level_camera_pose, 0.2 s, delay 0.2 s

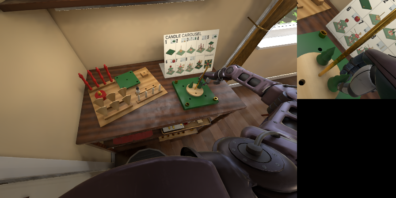R 362 519 462, -4 100 1, -44 -2 90, 11, tips 12 28 105, 20 53 105, 6 51 105, -8 34 52, -18 33 47. Base. Camera 603, 0 84 54, 100 0 0
R590630366496600501456498590011t500500500i500500500m500500500r500500500l500500500 B500500500

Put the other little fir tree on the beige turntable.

R588630369496600499423498563000t501503500i499498500m500499500
